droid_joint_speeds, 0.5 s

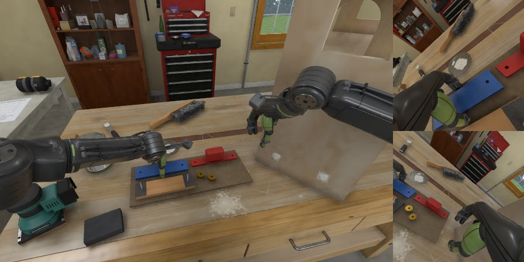R joints 95 66 -80 112 71 -76 47, 502 -290 213, 0 1 -100, 100 2 0, 46, tips 15 17 124, 24 78 125, 6 77 125, -10 40 66, -22 39 60. L joints 93 8 -117 71 62 -55 82, 616 6 27, 0 1 -100, -100 -3 0, 62, tips 15 -8 124, 24 -86 125, 6 -85 125, -10 -40 66, -21 -39 60. Torso joints 432. Base. Head -12 36. Camera 109 -20 556, 79 -17 -59, -21 -98 0

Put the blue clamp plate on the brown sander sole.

[0.00, 0.00, 0.00, 0.00, 0.00, 0.00, 0.00, 0.52, 0.000, 0.000, 0.000, 0.000, 0.000, 0.000, 0.000, 0.000, 0.000, 0.000, 0.000, 0.000, 0.000, 0.000, 0.000, 0.00, 0.00, 0.00, 0.00, 0.00, 0.00, 0.00, 0.62, 0.000, -0.012, 0.000, 0.000, 0.017, 0.000, 0.000, 0.021, 0.000, 0.000, 0.000, 0.000, 0.000, 0.000, 0.000, 0.000, 0.000, 0.000, 0.000, 0.00, 0.00]
